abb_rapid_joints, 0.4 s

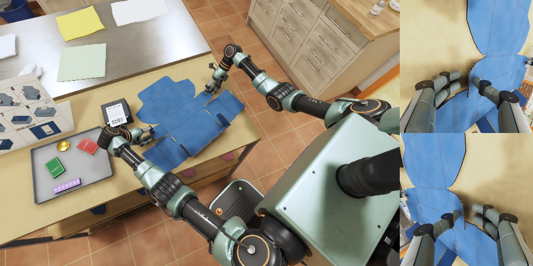R joints 45 12 49 45 -97 88, 633 -211 909, 2 60 -80, -3 -80 -60, 22, tips 0 -20 146, 12 19 147, -12 19 147. L joints 52 8 36 41 -94 82, 649 178 908, -3 -60 -80, -3 -80 60, 21, tips 0 20 146, 12 -18 147, -12 -18 146. Torso joints 760. Base. Camera 223 277 1780, 28 -30 -91, -69 -72 2
T_ROB_R: MoveAbsJ [44.5,11.8,49.0,45.2,-96.7,87.9], vmax, fine, tool0;
T_ROB_R: g_MoveTo 21.6;
T_ROB_R: Set_thumb [0.0,-20.0,145.7];
T_ROB_R: Set_index [11.5,18.7,146.5];
T_ROB_R: Set_middle [-11.5,18.8,146.6];
T_ROB_L: MoveAbsJ [51.8,7.8,36.4,41.3,-93.9,82.4], vmax, fine, tool0;
T_ROB_L: g_MoveTo 21.1;
T_ROB_L: Set_thumb [0.0,19.8,145.7];
T_ROB_L: Set_index [11.5,-18.5,146.6];
T_ROB_L: Set_middle [-11.5,-18.4,146.2];
Set_torso [759.8];
Set_base [0.0,0.0,0.0];

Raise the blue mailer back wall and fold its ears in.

T_ROB_R: MoveAbsJ [43.6,13.1,42.9,62.3,-91.0,83.2], vmax, fine, tool0;
T_ROB_R: g_MoveTo 22.1;
T_ROB_R: Set_thumb [0.0,-20.1,145.7];
T_ROB_R: Set_index [11.5,18.7,146.6];
T_ROB_R: Set_middle [-11.5,19.4,146.5];
T_ROB_L: MoveAbsJ [55.3,9.1,22.2,57.7,-88.2,73.5], vmax, fine, tool0;
T_ROB_L: g_MoveTo 21.3;
T_ROB_L: Set_thumb [0.0,19.2,145.4];
T_ROB_L: Set_index [11.5,-18.2,146.8];
T_ROB_L: Set_middle [-11.5,-18.7,146.3];
Set_base [0.0,-0.1,0.0];
